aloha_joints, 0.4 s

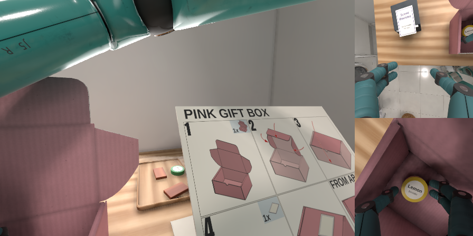R joints 116 20 -111 89 -81 51 -16, 446 68 35, 14 5 -99, 25 -97 -1, 63, tips 0 -40 146, 12 39 147, -12 40 147. L joints 100 94 -77 126 -88 80 -65, 422 310 220, 28 6 -96, -49 -85 -20, 68, tips 0 43 145, 12 -42 147, -12 -43 147. Torso joints 470. Base. Head -43 5. Camera 175 -63 265, 73 -68 -9, -68 -73 0
[1.751, 1.636, -1.350, 2.207, -1.541, 1.394, -1.134, 0.54, 0.000, 0.043, 0.145, 0.012, -0.042, 0.147, -0.012, -0.043, 0.147, 2.028, 0.352, -1.938, 1.551, -1.410, 0.885, -0.275, 0.50, 0.000, -0.040, 0.146, 0.012, 0.039, 0.147, -0.012, 0.040, 0.147, 0.470, 0.000, 0.000, 0.000, -0.751, 0.095]

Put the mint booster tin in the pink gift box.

[1.751, 1.636, -1.350, 2.208, -1.541, 1.394, -1.134, 0.54, 0.000, 0.043, 0.145, 0.012, -0.042, 0.147, -0.012, -0.042, 0.147, 2.043, 0.365, -1.926, 1.562, -1.398, 0.898, -0.280, 0.56, 0.000, -0.044, 0.146, 0.012, 0.043, 0.147, -0.012, 0.043, 0.147, 0.470, 0.000, 0.000, 0.000, -0.751, 0.095]
